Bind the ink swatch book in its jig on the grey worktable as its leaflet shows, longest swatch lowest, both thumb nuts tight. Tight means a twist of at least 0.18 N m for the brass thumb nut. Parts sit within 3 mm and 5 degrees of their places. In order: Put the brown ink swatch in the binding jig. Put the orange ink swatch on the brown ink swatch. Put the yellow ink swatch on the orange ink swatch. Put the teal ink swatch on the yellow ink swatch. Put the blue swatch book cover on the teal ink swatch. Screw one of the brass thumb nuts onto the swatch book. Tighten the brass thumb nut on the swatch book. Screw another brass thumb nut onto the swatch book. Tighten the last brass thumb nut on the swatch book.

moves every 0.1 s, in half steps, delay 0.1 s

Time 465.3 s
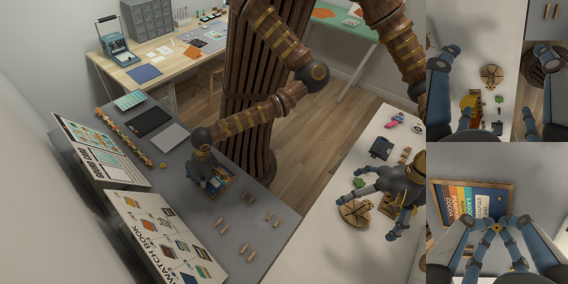C551 R495705363500600500400500498020t500480678i520497679m503519678r481502678e583594399 L639661321500600500400500498196t500610679i610500679m500390679r390500679e697608406

R501502502500534500500i483507491m490484491r518490490
R501502502500532500500
R501502504502522499500i484510491m489484491r519488489
Ri484506491m493484491r518494489
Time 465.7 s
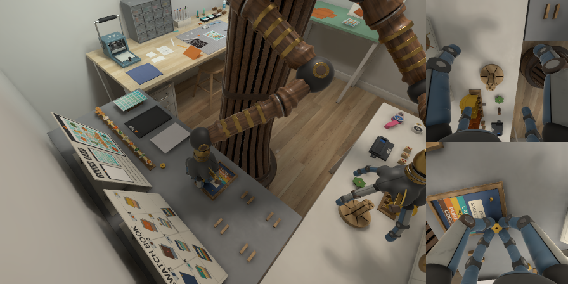C551 R495705362501600501402500519019t500481677i519501678m497519678r481495678e582590395 L639661321500600500400500498196t500610679i610500679m500390679r390500679e697608406

R501500502i483504490m498483490r516499490
Ri483502491m499483491r516500491
Rt500511494i480501488m499480488r519501489
R501500502500506500500t500516491i474501483m500474483r526501484e497490491
R501500502500512500500i473500483m500473483r526502483
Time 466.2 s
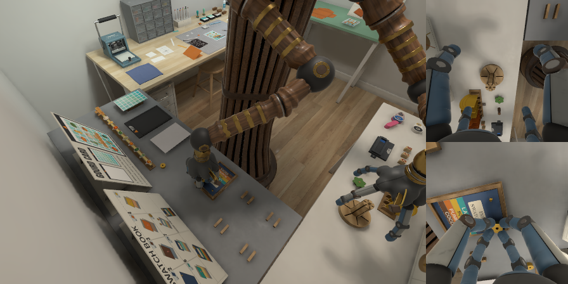C551 R495705362500600501402500520018t500481677i519502678m497519678r482496678e582589395 L639661321500600500400500498196t500610679i610500679m500390679r390500679e697608406

R501500502499516498500r527502483
R499500503500516500500i472500482m500472482
R498500501500514500500r526502483
R498500501500514500500i473501483
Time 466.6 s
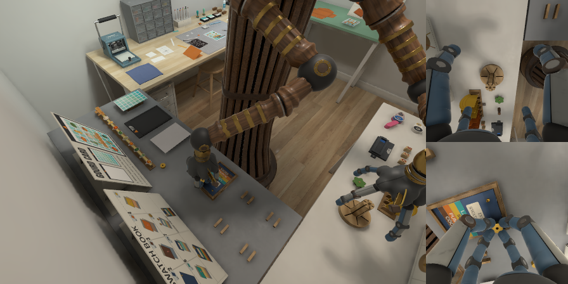C551 R495705363500600501405500531018t500482677i519500678m499519678r482497678e582586393 L639661321500600500400500498196t500610679i610500679m500390679r390500679e697608406

R498500501500514500500
R500500500500514500500
R498500501498516501500
R498500501497516499500
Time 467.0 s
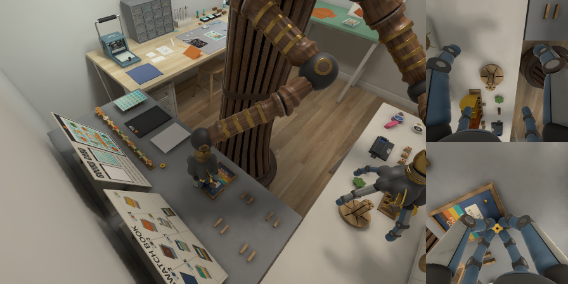C551 R495705362500600501408500540018t500482677i519499678m500519678r482499678e581585391 L639661321500600500400500498196t500610679i610500679m500390679r390500679e697608406

R498500501499514498500i472504483r526501483
R498500501500514500500
R498500501500514500500i472506482
R498500501500514500500
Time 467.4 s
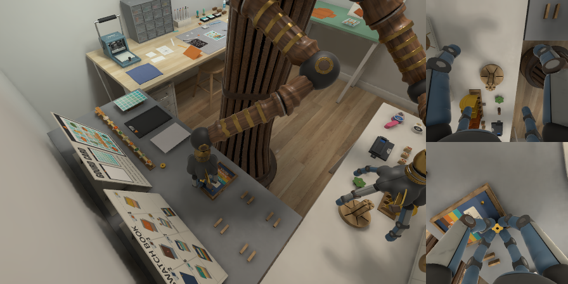C551 R495705362500600500413500549018t500482677i519498678m502519678r482501678e581583390 L639661321500600500400500498196t500610679i610500679m500390679r390500679e697608406

R498500501500516500500
R498500501500516500500
R498500501500514500500i472508482m494472482r526497483
R498500501500514500500
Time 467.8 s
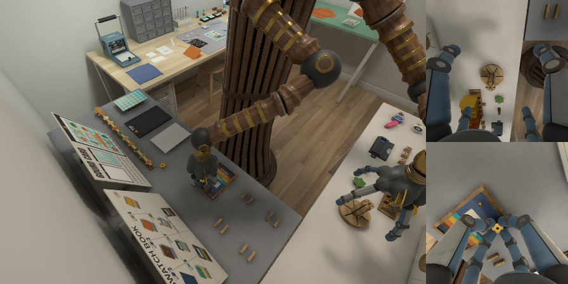C551 R495705362500600500419500558018t500482677i519497678m503519678r482502678e580581388 L639661321500600500400500498196t500610679i610500679m500390679r390500679e697608406

Ri472510481m492472481r526496483
hold
Rt501515491i472511481m491471481r526494483
hold
Rt501515491i472512481m490471481
hold
Rt501515491i472513481r526493483
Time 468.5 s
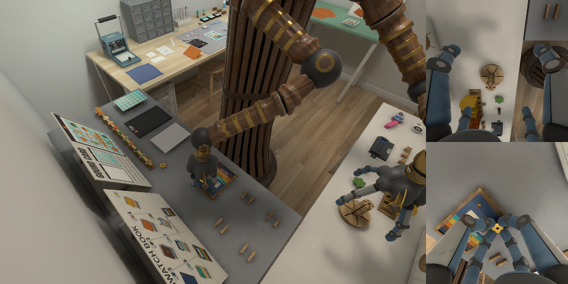C551 R495705362500600500421500561018t500482677i519497678m503520678r482502678e580580388 L639661321500600500400500498196t500610679i610500679m500390679r390500679e697608406

hold
R496500501500506500500t501515492i472514481m489471481
R496500501500512500500
R497500503500516500500t501514492i472515481r527492483
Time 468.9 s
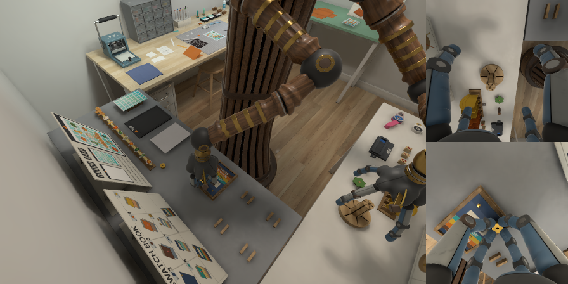C551 R495705362500600500423500563018t500482677i519497678m503520678r482502678e580580387 L639661321500600500400500498196t500610679i610500679m500390679r390500679e697608406

R497500503499518498500t501515492
R496500501499520498500t501514492i472516481r527491483
R496500501500520500500t501514492m488471481
R496500501500518500500t501515492
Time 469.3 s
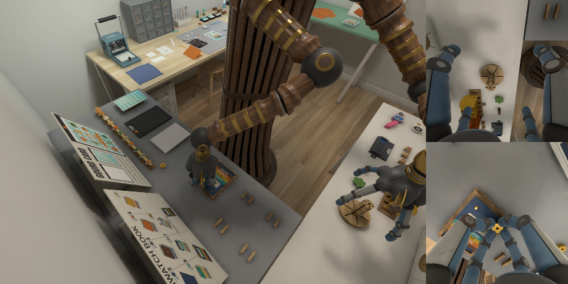C551 R495705362500600500431500572019t500481678i519498678m503519678r481502678e579578385 L639661321500600500400500498196t500610679i610500679m500390679r390500679e697608406

R497500503500514500500t502515491
R497500503500510500500t502515491i472516481r527490482
R497500503500510500500t502515491m487471481
R497500503500510500500t502515491
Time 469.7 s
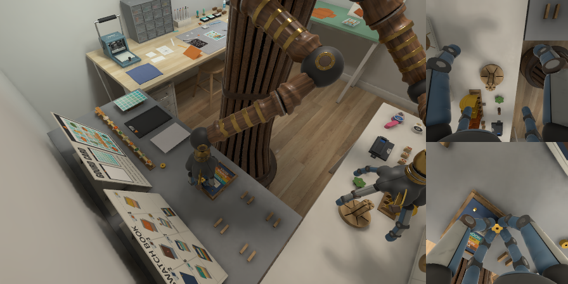C551 R495705362501600500435500576019t500481678i519498678m503519678r481502678e578576384 L639661321500600500400500498196t500610679i610500679m500390679r390500679e697608406

R497500503500508500500t502515491
R497500503500508500500t502515491m486471480r528489481
Rt502515491
Rt502515491
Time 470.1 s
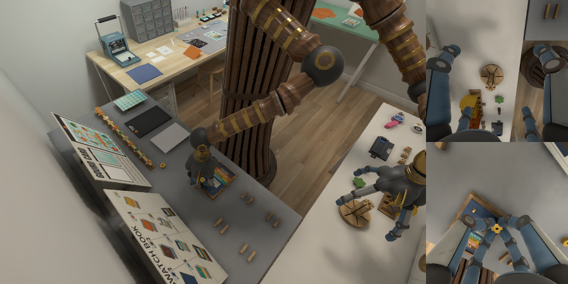C551 R495705362501600500438500578019t500481678i518498678m502519678r479502679e577576383 L639661321500600500400500498196t500610679i610500679m500390679r390500679e697608406

Rt502515491i474517482m486471480r529488481
Rt502515491m485471480
Rt502515491
Rt502515491
Rt502515491
Rt502515491m485471480
Rt501512493i479508487m493476485r524495486
Rt500505497i496496498m496493496r508498496
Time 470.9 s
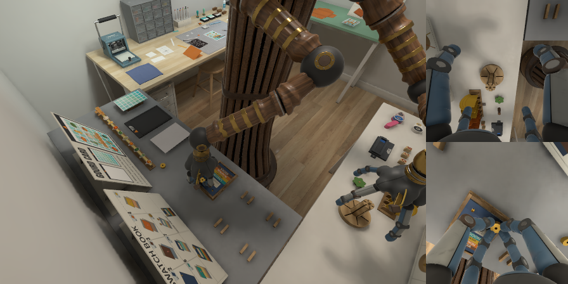C551 R495705363501600500438500579014t500478679i506515670m489512674r482499678e577576383 L639661321500600500400500498196t500610679i610500679m500390679r390500679e697608406

Rt500502499i512487508m512508505r497503501
Rt500501499i514488508m512509505r496504501
Rt500501499i513488507m510509504r495504501
Rt500500498i510490504m504506501r496502500
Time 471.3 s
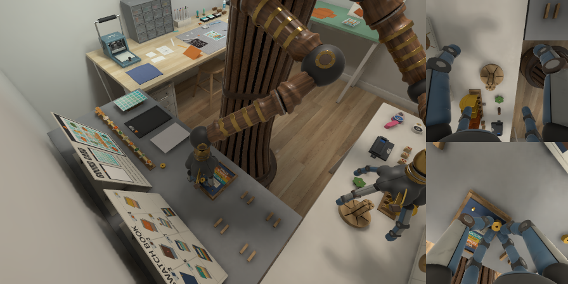C551 R494704363500600500439500579024t500476679i513511674m499520678r479501678e577575383 L639661321500600500400500498196t500610679i610500679m500390679r390500679e697608406

Rt500497498i514490504m503507500r494501500
Rt500496499i514491503m501506500r495500500
Rt500496501i510493502m500505501r496499501
Ri504498501
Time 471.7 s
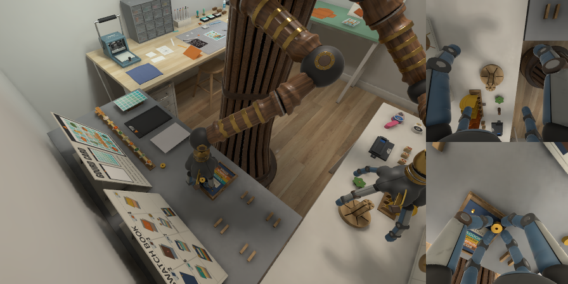C551 R495705362500600500439500579033t500473677i527500678m501526678r474502678e577576383 L639661320500600500400500498196t500610679i610500679m500390679r390500679e697608406

Ri499500500r499499500
Ri498502500
hold
hold
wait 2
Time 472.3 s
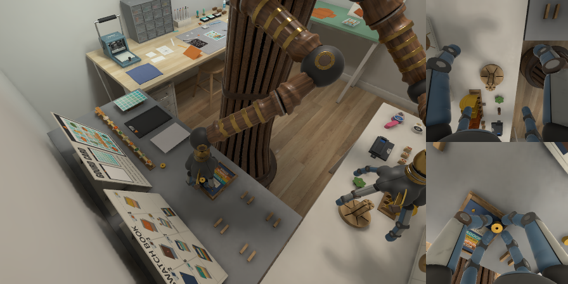C551 R495705362500600500439500579035t500472679i528500679m500527679r472500679e577576383 L639661321500600500400500498196t500610679i610500679m500390679r390500679e697608406

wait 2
R497486503500496500500t500499500i501500500m500502500r499500500
R491472505500486500500
R478468510500464500500
R467474516500442500500e501532515
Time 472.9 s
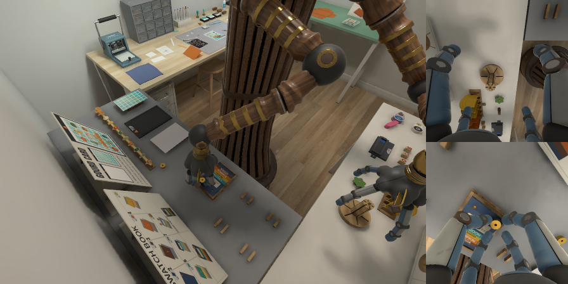C551 R493700363500600500428500570038t500471679i528500679m500529679r472500679e579576385 L639661321500600500400500498196t500610679i610500679m500390679r390500679e697608406

R456484520500424500500e495556521
R452494519500412500500e489578529
R449500523499408498500e482588534
R449500523499406498500e477590536
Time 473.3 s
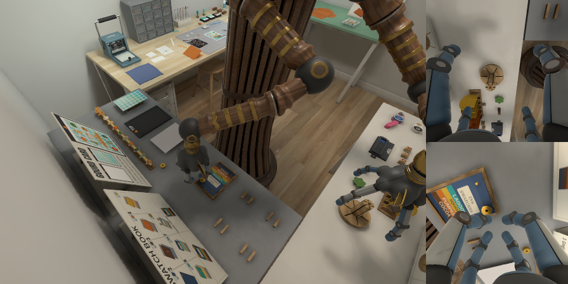C551 R484698367500600500402500521038t500471679i529500679m500529679r472500679e578587389 L639661321500600500400500498196t500610679i610500679m500390679r390500679e697608406

R449500523497406499500
R449500525498408501500
R449500523500408500500
R451502522499408498500
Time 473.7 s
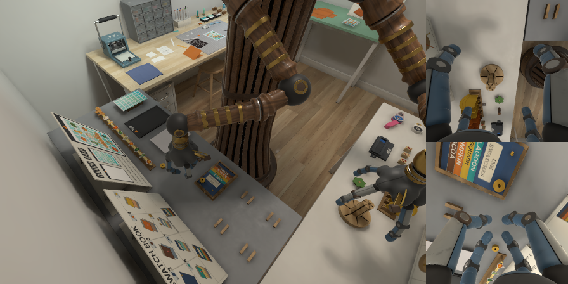C551 R472698372500600500418500443038t500471679i529500679m500529679r472500679e570612402 L639661321500600500400500498196t500610679i610500679m500390679r390500679e697608406

R449502523499408498500
R449500523500408500500
R449500525497408499500
R449502525497406499500e430574559
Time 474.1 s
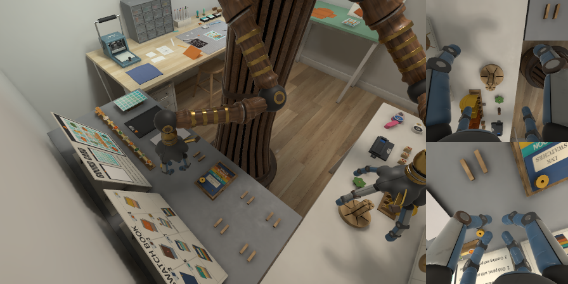C551 R461698377500600500475500403038t500471679i529500679m500529679r472500679e557632415 L639661321500600500400500498196t500610679i610500679m500390679r390500679e697608406

R449502523499406498500e425568563
R451502522499410498500
R452506521497416499500
R458512519497426499500
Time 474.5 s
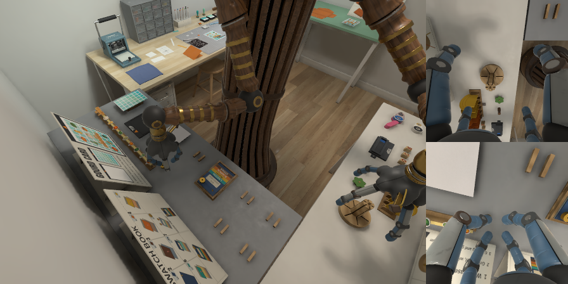C551 R452698381500600501537500407038t500471679i529500679m500529679r472500679e544643427 L639661321500600500400500498196t500610679i610500679m500390679r390500679e697608406

R471518515497448499500
R484520510498470501500
R493512505500488500500
hold
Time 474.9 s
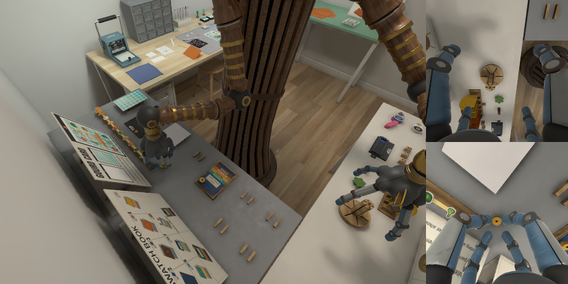C551 R446702384500600500567500426038t500471679i529500679m500529679r472500679e534649437 L639661321500600500400500498196t500610679i610500679m500390679r390500679e697608406

hold
hold
R499516503
R498532501498500501500
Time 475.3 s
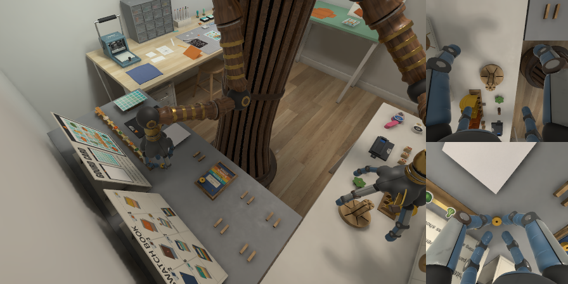C551 R446702384500600500567500425038t500471679i529500679m500529679r472500679e533650437 L639661321500600500400500498196t500610679i610500679m500390679r390500679e697608406

R498534501
R501530502
R499518503
hold
